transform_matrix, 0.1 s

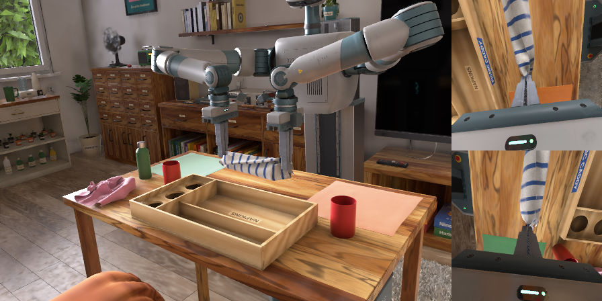R 534 -121 92, 0 0 -100, 100 0 0, 3. L 534 128 92, 0 0 -100, -100 0 0, 3. Base. Camera 1450 696 460, -72 -63 -28, -64 76 -6
right matrix: -0.002 1.000 0.000 0.534 1.000 0.002 -0.003 -0.121 -0.003 0.000 -1.000 0.092; gripper: 0.003
left matrix: 0.004 -1.000 0.001 0.534 -1.000 -0.004 0.000 0.128 0.000 -0.001 -1.000 0.092; gripper: 0.003
base: 0.000 0.000 0.000

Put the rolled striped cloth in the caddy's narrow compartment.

right matrix: -0.001 1.000 0.001 0.536 1.000 0.001 -0.002 -0.120 -0.002 0.001 -1.000 0.065; gripper: 0.000
left matrix: 0.004 -1.000 0.002 0.535 -1.000 -0.004 -0.001 0.130 0.001 -0.002 -1.000 0.065; gripper: 0.001
